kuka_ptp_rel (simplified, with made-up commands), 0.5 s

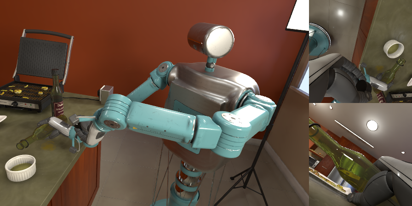R joints 43 26 -49 76 125 78 -76, 659 -352 66, 70 -52 -48, 27 -44 86, 0, tips 20 26 125, 20 43 108, 4 37 103. L joints 100 14 -88 61 127 -60 142, 594 -79 231, 15 -98 -9, 18 -7 98, 24, tips 15 -26 124, 21 -64 125, 4 -65 125. Torso joints 327. Camera 807 479 580, -63 -67 -39, -76 64 14

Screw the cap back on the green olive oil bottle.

R: PTP_REL {A1 0.51, A2 1.26, A3 -0.25, A4 2.47, A5 1.98, A6 0.08, A7 -7.41}
L: GRIP(8.9)
